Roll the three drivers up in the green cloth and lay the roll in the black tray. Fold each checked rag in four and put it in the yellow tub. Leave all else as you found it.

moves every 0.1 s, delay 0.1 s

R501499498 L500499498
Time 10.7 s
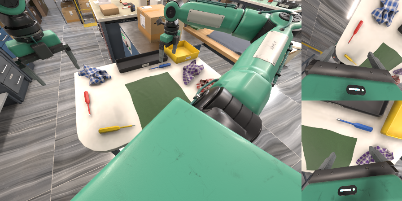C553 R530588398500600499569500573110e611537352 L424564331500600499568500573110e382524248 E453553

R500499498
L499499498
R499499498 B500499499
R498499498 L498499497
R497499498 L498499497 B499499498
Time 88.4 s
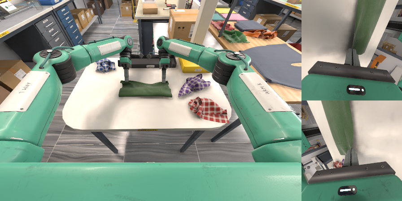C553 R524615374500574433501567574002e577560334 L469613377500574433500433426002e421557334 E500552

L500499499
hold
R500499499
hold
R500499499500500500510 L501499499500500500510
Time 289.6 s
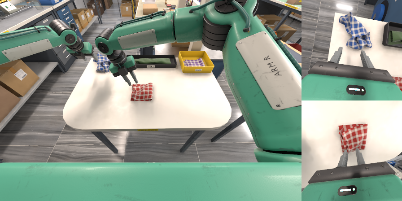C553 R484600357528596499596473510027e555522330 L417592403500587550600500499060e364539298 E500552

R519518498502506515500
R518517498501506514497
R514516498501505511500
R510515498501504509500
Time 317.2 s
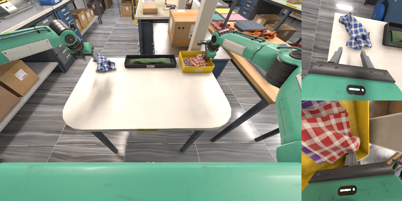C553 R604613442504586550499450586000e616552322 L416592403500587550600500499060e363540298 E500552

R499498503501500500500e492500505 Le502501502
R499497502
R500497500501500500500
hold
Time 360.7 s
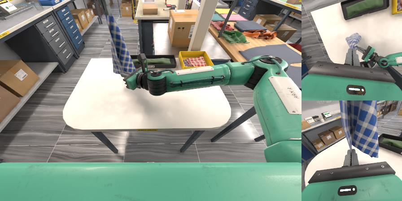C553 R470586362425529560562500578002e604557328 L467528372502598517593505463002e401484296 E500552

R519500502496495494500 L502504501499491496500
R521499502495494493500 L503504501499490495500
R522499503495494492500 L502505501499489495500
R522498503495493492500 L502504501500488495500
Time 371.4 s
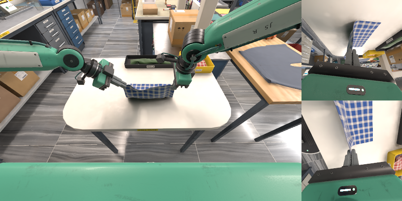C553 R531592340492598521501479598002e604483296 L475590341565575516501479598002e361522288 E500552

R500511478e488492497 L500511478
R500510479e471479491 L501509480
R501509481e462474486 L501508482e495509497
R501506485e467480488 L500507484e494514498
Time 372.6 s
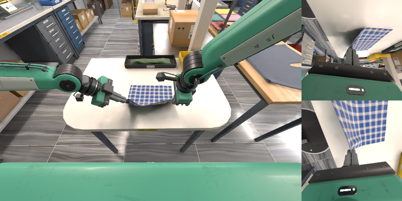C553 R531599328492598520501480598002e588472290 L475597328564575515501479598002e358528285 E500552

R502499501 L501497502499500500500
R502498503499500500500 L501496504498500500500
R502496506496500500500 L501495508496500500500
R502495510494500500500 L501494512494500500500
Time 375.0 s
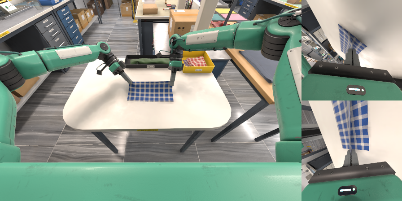C553 R534610365491583445501555583002e596530328 L478609369564564458501553585002e386553319 E500552

R501509504496500500500 L501510504497500501500
R500505504497500500500 L501507504498500500500
R500504502498500500500 L501505502498500500500
R501503501498500500500 L500502501
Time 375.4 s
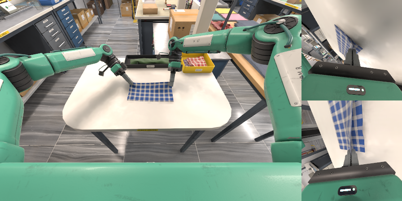C553 R534613366491580441501560580002e593534330 L478612371564563456501557582002e389555321 E500552

L500500500
hold
hold
hold
R500499499500500500510 L501499499500500500510
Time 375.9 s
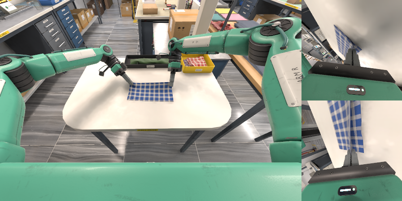C553 R534614367491579440501560580002e592535330 L478612371564563456501557582002e389556321 E500552

R500499499500500500507 L500499499500500500507
L500499499
hold
hold
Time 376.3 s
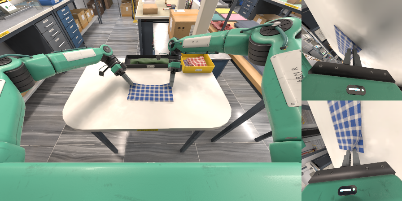C553 R534614367491579440501560580008e592535330 L478612371564563456501557582008e389556321 E500552

R501499499
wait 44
R500499499500500500507 L500499499500500500507
R500498499
R501497500500500500503 L499498500500500500507e503506502
R501496502 L498497501e503507502
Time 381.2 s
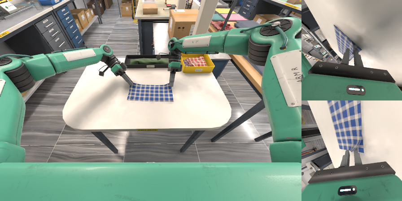C553 R534613367491579440501561580017e592535330 L477612372564563456501557582016e389556321 E500552

R501495504 L497496503e504508503
R501492507 L496494505e503507501
R502489509 L495493506e504505502
R502488510 L494492507
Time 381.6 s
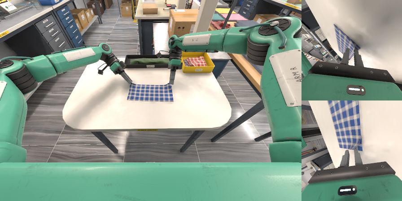C553 R535611370491579440501561580017e590534330 L476611374564563456501557582016e389559321 E500552

R501489509 L493493507
R501488508 L493491506
R501489505501500500503 L492490504500500500504
R501490502 L490490501
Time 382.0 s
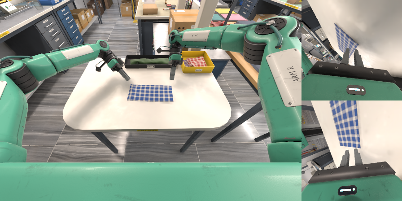C553 R535606374491579440501560580020e588534331 L472608377564563456501557582020e389558321 E500552

R500491500501498501500 L487489499501501501504
R497491498502496502500 L483488498503501502500
R494491497504493503500 L478486497505502502505
R492492497505491504500 L474485496506503503500
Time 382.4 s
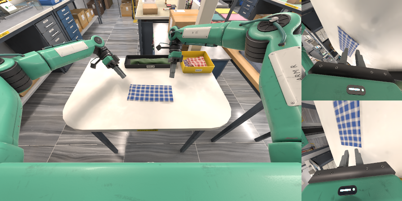C553 R534603374492581442495558582020e588531330 L465603377562565457501554584029e385555319 E500552

R491492496506489505504 L471483496508504504504
R490492496506488505500 L468483495509504504500e485484489
R488492495507487506500 L466482494510505504504
R486493495508485507500 L464481494510505505500
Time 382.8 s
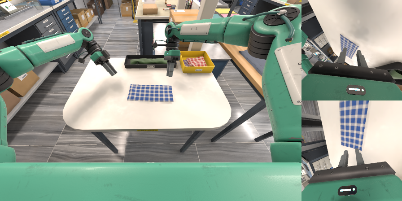C553 R529599373496586448476549584024e588528329 L451596375556574463504543590037e377548312 E500552

R486494495509484507503 L463481495511505505505
R485494495509484507500 L463481495511506505500
R484494495508485507500 L464482495511506505504
R484496495508485507500 L465483495511505505500e486489484
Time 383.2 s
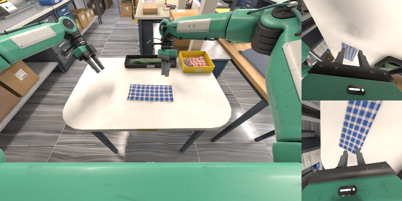C553 R522597371498591459452535580027e588524328 L435588374548583472509527596046e369543304 E500552

R484497495508485507503 L467484495510505505504e487489483
R484497495508486506500 L470484496510504505500
R484499495507487505500 L474486496509504504505
R484500494506487503500 L478488496507504504500
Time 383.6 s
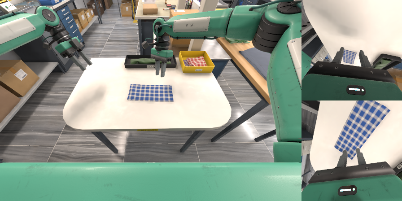C553 R515596370498595469433521571030e587522328 L422582373541589482514514598055e362540296 E500552

R483502493505486502503 L482491497506503503504
R481503493505485501500 L487492498504502502500
R479504493506485501500 L492495498502501501500
R477505492506484501500e481498502 L498497499501501501500
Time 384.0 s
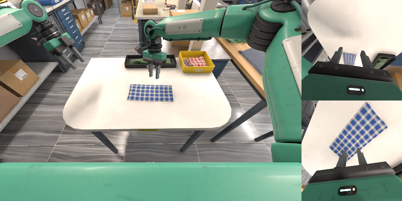C553 R505598367502598478417514554033e582522329 L415579372538592486517508598059e360539293 E500552

R476506492506484501503
R476506492506484501500
R475507492506484502500
R475507491506484501500
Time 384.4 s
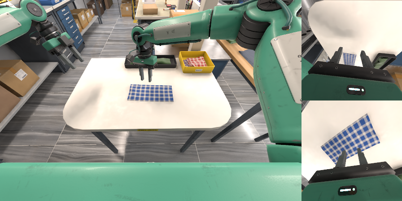C553 R496601364505599486407510536036e574522330 L416579372537592486517508598059e360539293 E500552

R476507492505485501503
R477506492505486501500
R480506493505488501500
R482506494504490501500
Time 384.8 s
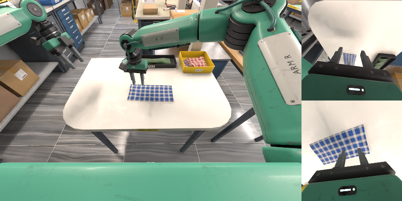C553 R486604361506600495402507517039e566522330 L416579372537592486517508598059e360539293 E500552

R485505495504491501503
R488503496503492501500
R491502496502495501500
R495501497501497501500
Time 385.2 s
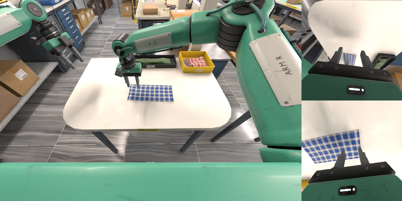C553 R480606360506600499400506506042e561523331 L416579372537592486517508598059e360539293 E500552

hold
hold
R501499499
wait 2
R500503500
R500506501
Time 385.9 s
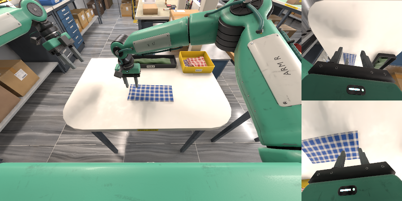C553 R479607360505600500400505505042e561524331 L416579372537592486517508598059e360539293 E500552

R500511501
R499514502
R498517502
R498517502
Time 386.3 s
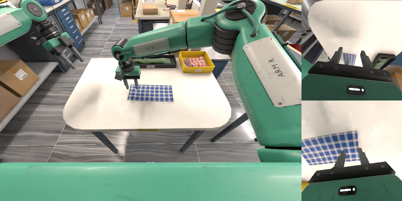C553 R478612361505600500400505505042e559528332 L416579372537592486517508598059e360539293 E500552

R499515502
R500511501
R501508500
R501505499
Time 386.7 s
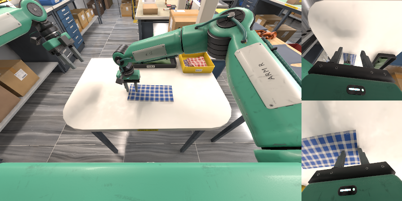C553 R478618362505600500400505504042e558531332 L416579372537592486517508598059e360539293 E500552

R501503499
R501503499
R501504499
hold
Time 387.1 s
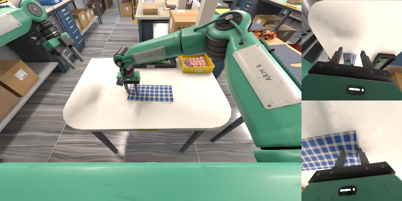C553 R477620362505600500400505505041e558532333 L416579372537592486517508598059e360539293 E500552

hold
R502503499500500499497
R503503499500500499493
hold
R505503499500500499497
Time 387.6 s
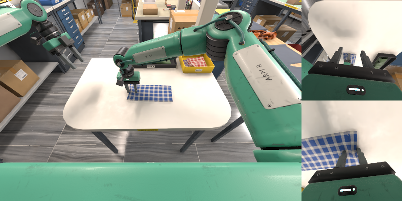C553 R478620362505600500400505505035e558532333 L416580372538592486517508598059e360539293 E500552

hold
R506503499500500499496
hold
R505503499500500499497 L501499499
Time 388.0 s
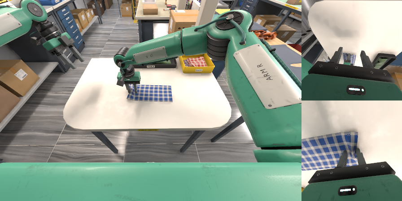C553 R478620362505600500400505505029e559531333 L416579372538592486517508598059e361539293 E500552

R505503499
R505503499500500500496
R505503499
R504503499500500500497
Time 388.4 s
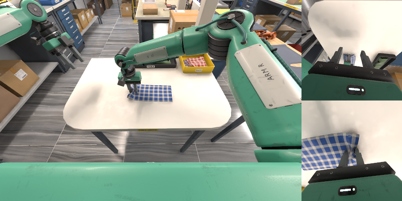C553 R479620362505600500400505505023e560531333 L416579372537592486517508598059e360539293 E500552

R504503499
R503503499500500500497
R504503499
R503503499500500500497
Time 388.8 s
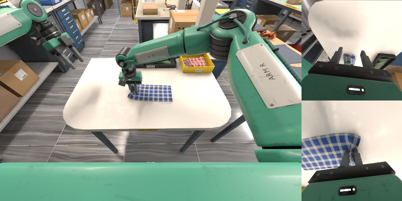C553 R480620362505600500400505505017e560531333 L416579372537592486517508598059e360539293 E500552

R504503499
R504503499500499500493
R506503499500499500493
R507503499500500500495
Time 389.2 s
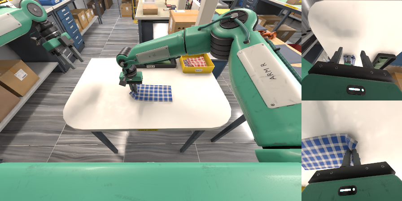C553 R481620362505600500400505504010e561531333 L416579372538592486517508598059e360539293 E500552

R506503499500500500495
hold
hold
hold
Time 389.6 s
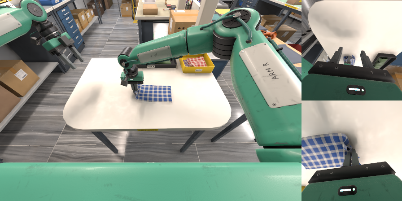C553 R482620362505600501400505504004e562530333 L416579372537592486517508598059e360539293 E500552

R502503498499500500490
hold
hold
hold
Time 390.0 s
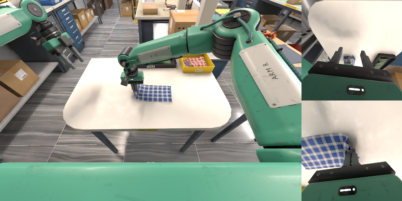C553 R482620362505600500400505504003e562531333 L416579372537592486517508598059e360539293 E500552

hold
R502501499
R503497498500500500500
R503491498500500501500
R504486498e504491498
R504482499500500502500
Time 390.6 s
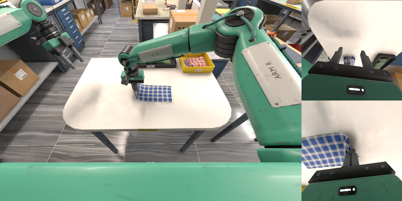C553 R483617361504600500400504504003e564528332 L416579372537592486517508598059e360539293 E500552

R505480499500500502500
R506481499500500503500
R506483499500500503500
R507485499500500504500
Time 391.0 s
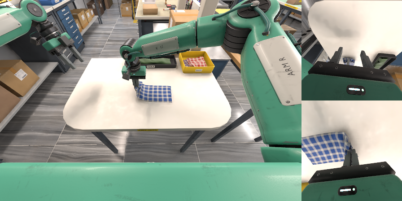C553 R485609362501600500400501504003e569524331 L416580372537592486517508598059e360539293 E500552

R509486498500500505500
R512486498500501507500
R514486497500501508500
R516487497500501509500
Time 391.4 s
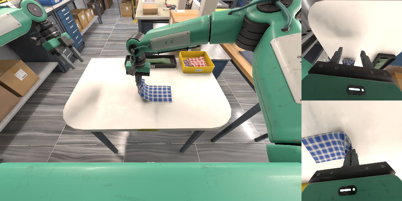C553 R490603361491600500401491505003e579522330 L416580372538592486517508598059e360539293 E500552

R517489497500501509500
R517491498500501510500
R517494498500500510500
R518497498499500510500
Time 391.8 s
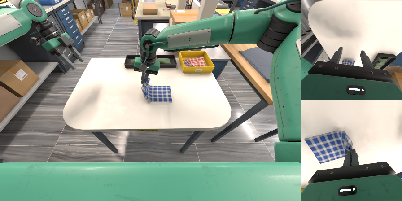C553 R497600360478597501403478506003e594524327 L415580372538592486517508598059e360539293 E500552

R518499498499500510500
R518500498500500511500
R519501498500500511500
R520502497500500511500
